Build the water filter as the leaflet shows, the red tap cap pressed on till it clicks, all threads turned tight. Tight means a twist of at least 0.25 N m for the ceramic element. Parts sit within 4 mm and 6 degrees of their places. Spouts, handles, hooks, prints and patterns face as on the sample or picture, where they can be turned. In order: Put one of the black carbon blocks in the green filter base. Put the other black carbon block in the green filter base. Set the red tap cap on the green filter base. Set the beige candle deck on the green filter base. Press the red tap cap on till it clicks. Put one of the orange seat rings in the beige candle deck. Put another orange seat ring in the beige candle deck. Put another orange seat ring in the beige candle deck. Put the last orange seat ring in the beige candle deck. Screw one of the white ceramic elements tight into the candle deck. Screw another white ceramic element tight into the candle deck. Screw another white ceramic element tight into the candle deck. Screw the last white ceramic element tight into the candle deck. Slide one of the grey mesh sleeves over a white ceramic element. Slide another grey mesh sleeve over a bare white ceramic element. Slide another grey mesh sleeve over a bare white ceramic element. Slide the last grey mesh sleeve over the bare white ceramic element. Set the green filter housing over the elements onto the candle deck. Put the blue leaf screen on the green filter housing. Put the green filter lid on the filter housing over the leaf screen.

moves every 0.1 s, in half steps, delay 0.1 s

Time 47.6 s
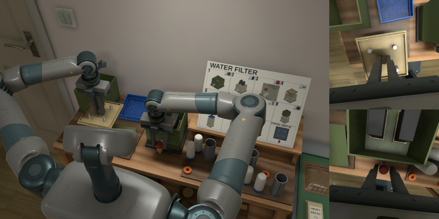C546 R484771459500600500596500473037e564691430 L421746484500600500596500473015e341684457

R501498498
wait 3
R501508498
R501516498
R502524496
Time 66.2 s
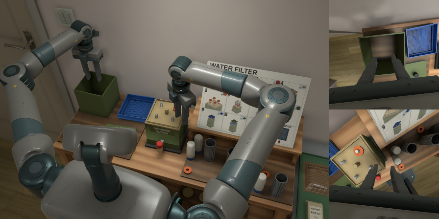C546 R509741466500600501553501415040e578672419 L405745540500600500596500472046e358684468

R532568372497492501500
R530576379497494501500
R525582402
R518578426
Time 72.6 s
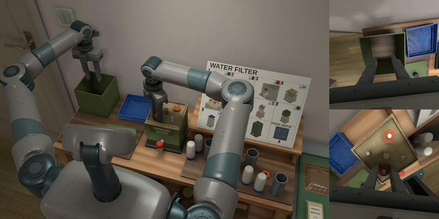C546 R483751482501600501548500412033e553678433 L405745540500600500596500472046e358685468

R502504496500500500504
hold
hold
R499484497
R501454498
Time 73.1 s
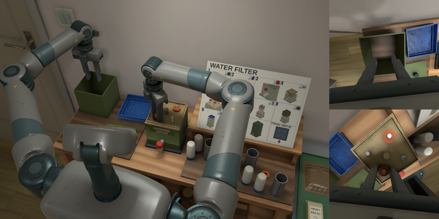C546 R483751482501600501548500412037e553678433 L405745540500600500596500472046e358685468

R520432488500496500500
R557426472500488500500e552456472
R594442454500482500500
R620466443500478500500
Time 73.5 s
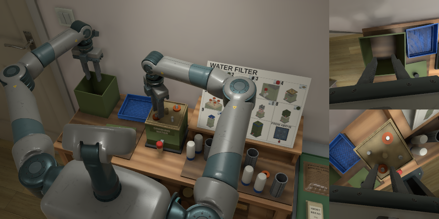C546 R485744481501600501550500413037e555674432 L405746540501600500596499472046e358685468

R632486438500474500503
R636500436499474502500
R636506436497474501500
R634510435498474499500
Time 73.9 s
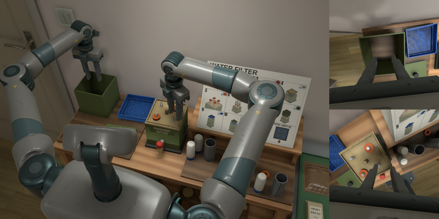C546 R505740472500600501561501421040e574672422 L405745540500600500596500472046e358685468

R634514435498474499500e607518418
R634516435498472499500e604520411
R636518436498474499500e601522405
R636520436498474499500e593524403
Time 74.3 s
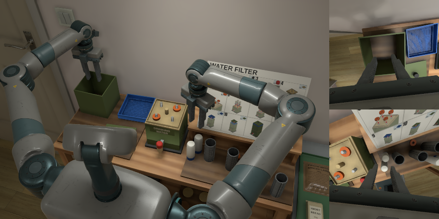C546 R526742463500600501572500430040e592675409 L405745540501600500596499472046e358685468

R635524437500474500500
R633524437500474500500
R633526437498474499500
R634526435498474499500
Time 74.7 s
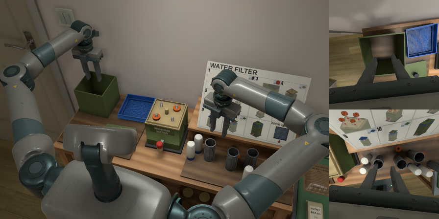C546 R547746453500600501581501442040e607679392 L405745540501600500596499472046e358685468

R634528435498474499503e562530388
R633530437500474500500e553524388
R631532437500474500500
R631536437498474499500
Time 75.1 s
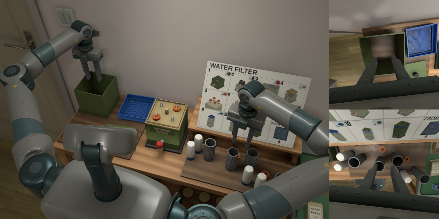C546 R568750443500600500589501454043e618684373 L405745540500600500596500472046e358684468

R621536441498476499500
R609538448498478499500
R581532460501484498500
R548520474501490498500
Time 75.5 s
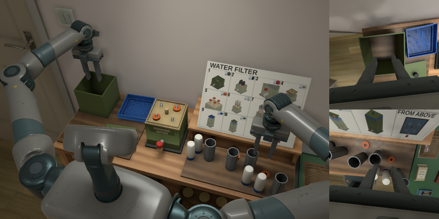C546 R588756434499600500594501466043e624688356 L405745540500600500596500472046e358685468

hold
hold
hold
hold
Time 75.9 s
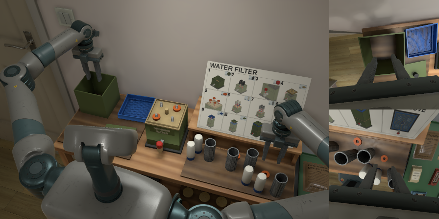C546 R594759431500600500596500471043e625690351 L406745540500600500596500472046e358685468

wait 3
R498498499
hold
hold
R497518501
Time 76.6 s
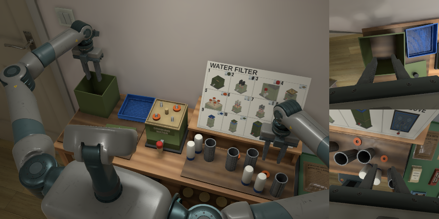C546 R594759431500600500596500471043e625690351 L405745540500600500596500472046e358685468

R497538501
R498562499
R499576497e498524512 L499498497
R499584497
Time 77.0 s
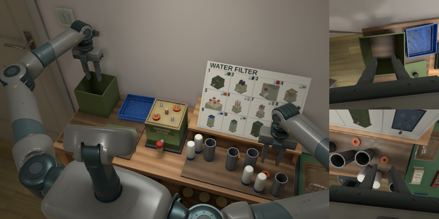C546 R594765431500600500596500471043e625692352 L405745540500600500596500472046e358685468

R499588497
R499588497
R499586497
R499574497
